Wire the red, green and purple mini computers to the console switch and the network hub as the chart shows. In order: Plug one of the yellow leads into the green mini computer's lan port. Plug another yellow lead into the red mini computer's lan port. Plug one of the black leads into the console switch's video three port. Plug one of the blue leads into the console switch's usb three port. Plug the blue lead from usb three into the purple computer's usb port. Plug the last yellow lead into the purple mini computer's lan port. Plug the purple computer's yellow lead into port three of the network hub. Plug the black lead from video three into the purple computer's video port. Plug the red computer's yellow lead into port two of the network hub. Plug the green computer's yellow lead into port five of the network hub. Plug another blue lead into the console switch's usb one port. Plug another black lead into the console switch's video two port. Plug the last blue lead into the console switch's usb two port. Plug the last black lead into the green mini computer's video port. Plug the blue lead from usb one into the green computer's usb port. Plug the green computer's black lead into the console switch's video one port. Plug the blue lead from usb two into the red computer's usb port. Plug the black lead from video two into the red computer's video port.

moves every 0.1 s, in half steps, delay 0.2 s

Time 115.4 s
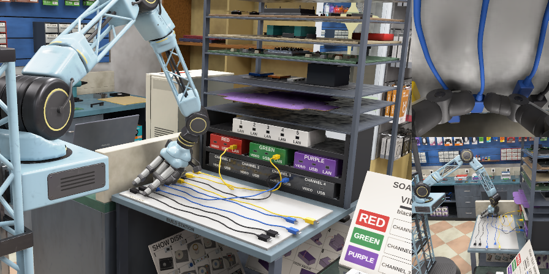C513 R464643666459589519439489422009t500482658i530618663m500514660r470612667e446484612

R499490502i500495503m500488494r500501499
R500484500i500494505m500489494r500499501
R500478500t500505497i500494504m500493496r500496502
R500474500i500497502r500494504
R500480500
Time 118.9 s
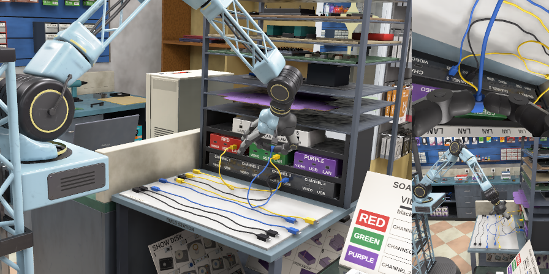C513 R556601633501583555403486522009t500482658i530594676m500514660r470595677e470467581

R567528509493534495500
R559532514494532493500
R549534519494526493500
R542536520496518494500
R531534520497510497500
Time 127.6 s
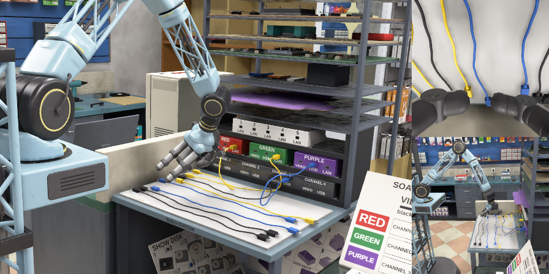C513 R489625655473590535425503434022t500476658i530625657m500522661r470624657e449471600

R501538571489480511500
R500534556495488509500
R493530540498494506500
R494518521
hold
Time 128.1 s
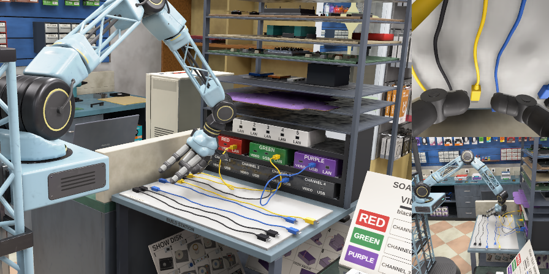C513 R487635673460590519439490421022t500476658i530625657m500522661r470624657e451490614

hold
hold
R496506499500492500500
R494512498500482500500
R493516497500478500500
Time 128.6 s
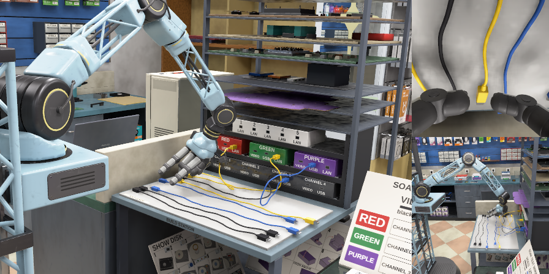C513 R486637675459589519440490421022t500476658i530625657m500522661r470624657e451491614

R492514499500480500500
R489516500500488500500
R490518505
R490516505
R490510505500500500500
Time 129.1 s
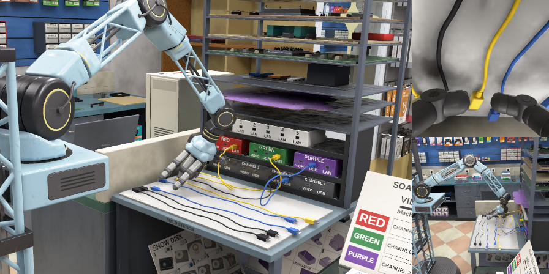C513 R484641675457589513453490413022t500476658i530625657m500522661r470624657e451496617

R490504505
R492502505
R495502502
hold
Rt500502500m500498499
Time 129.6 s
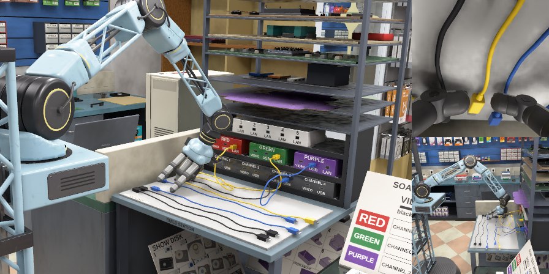C513 R481643676457589513453490413022t500476658i530625657m500522661r470624657e450496618

Rt500505500m500494499
Rm500495500
R500500500t500504500m500495500
Rt500503500m500495500
Rt500503500m500495500
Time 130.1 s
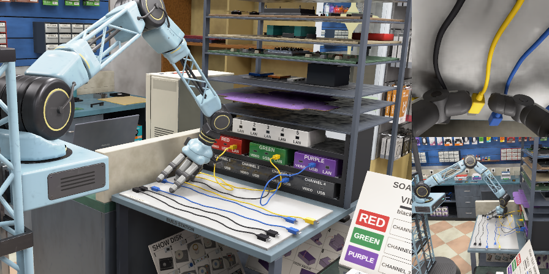C513 R481643676457589513453490413014t500480658i530625657m500517660r470624657e450496618

Rt500503500m500495500
Rt500500499i500499501m500498499
Rt500502499i500496503m500496498r500497502
Ri500494505r500495504
Rt500503499i500494505r500495504
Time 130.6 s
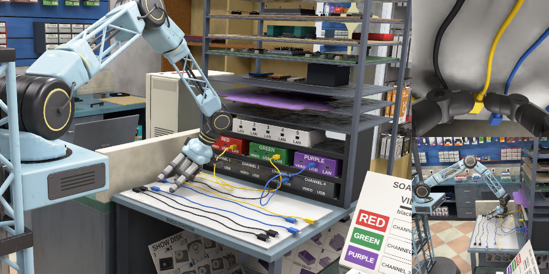C513 R481643676457589513453490413010t500481658i530625657m500514661r470624657e450496618

Ri500492506r500498501
hold
hold
R499486497t500503498i500495504m500495498r500504497
R495470492t500506497i500494504m500491495r500504497
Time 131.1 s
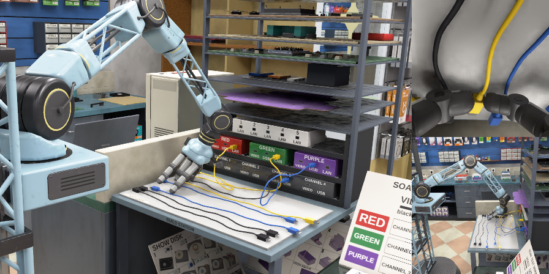C513 R481643676457589513453489413009t500481658i530616664m500513660r470613667e450497618

R488458476t500509495i500492505m500486492r500502499
R480456458501502498500t500507497i500492505m500490495r500498501
R472462434498508493500t500504498i500492505m500494497r500496503
R469468413496516488500i500492505r500496503
R475474398495524485500t500505497i500492504m500493496r500494504
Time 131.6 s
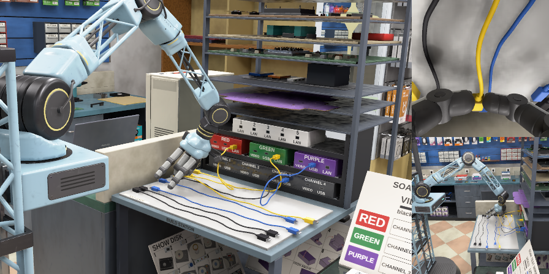C513 R478635670458590514451491413008t500482658i530607670m500512660r470612667e445484612

R489478393498528484500i500494503m500491495r500497502
R511478399499532487500t500507496i500495502m500490494
R530474411502534488500t500508496i500496502m500489494r500499500
R550472429505534493500t500508495m500487493
R566468444508534497500t500509495m500486492r500498501
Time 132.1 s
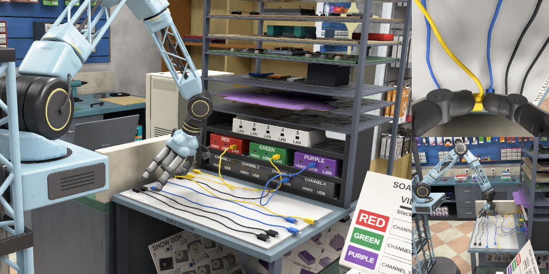C513 R476629644474594521431497428008t500482658i530597675m500512660r470607671e440465599

R582464459509534499500t500508495m500488493r500495503
R591462468510534502500t500509495m500487493r500494503
R598460479511534504500m500486492r500496502
R601460487510532506500r500497501
R603460494510532508500r500497501
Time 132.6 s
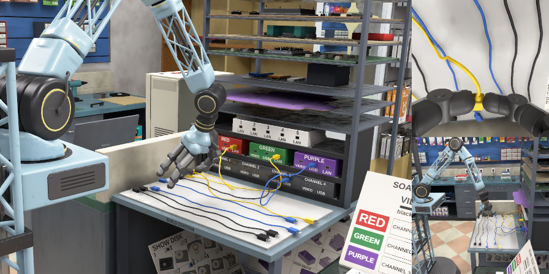C513 R493621633484593534413503450007t500482658i530595676m500512660r470602673e446459589

R603460499512532509500
R602462502512530509500t500509494r500496502
R604464503510530508500
R605466506508530507500
R605468506507530509500
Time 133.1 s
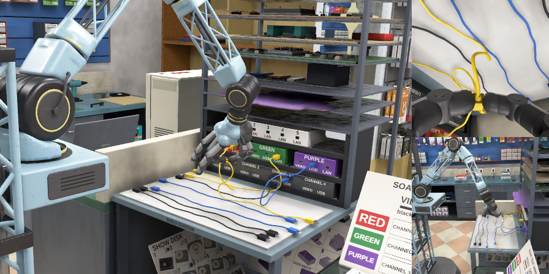C513 R523609632489588547402499480007t500482659i530595676m500512660r470597675e459461583

R605470506507530509500
R607470506507532509500
R605474506506532507500
R606480504504534506500
R607488500502536505500
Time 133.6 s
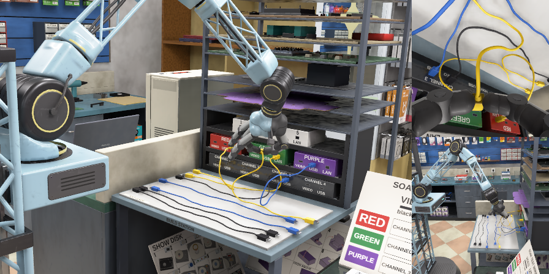C513 R551601634496584554401490507007t500482659i530595676m500512660r470595676e469467583

R606494498500536504500
R597506492497536501500
R587518486496538499500
R571530482495536496500
R557542479493532495500
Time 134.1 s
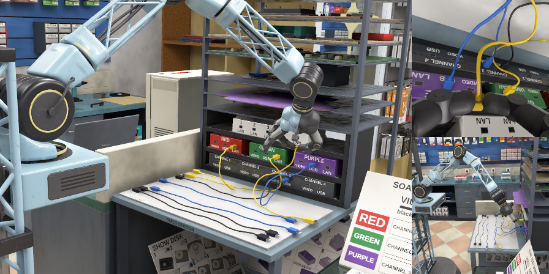C513 R578600633509585553409486538007t500482659i530595676m500512660r470595676e477477586

R541552482492526493500
R528554487495518492500
R519550496496510494500
R516540504
R509524505t500508495i500499500m500488493r500499500
